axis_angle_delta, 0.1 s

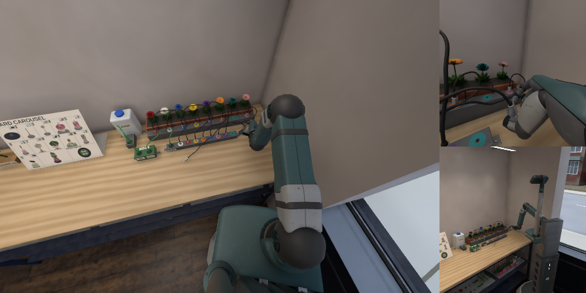R 683 144 105, 45 51 -73, 87 -42 25, 2, tips 17 34 106, 20 57 108, 7 45 63. Base. Head 10 57. Camera 9 185 893, 53 9 -84, 17 -99 0

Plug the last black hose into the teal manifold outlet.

position: -0.3 4.8 -0.8; rotation: 0.99 0.11 -0.11 11.9; gripper: 0.0; thumb: 0.1 0.9 -0.4; index: 0.1 -1.0 -0.6; middle: 0.0 -0.1 0.1
base: 0.0 0.0 0.0
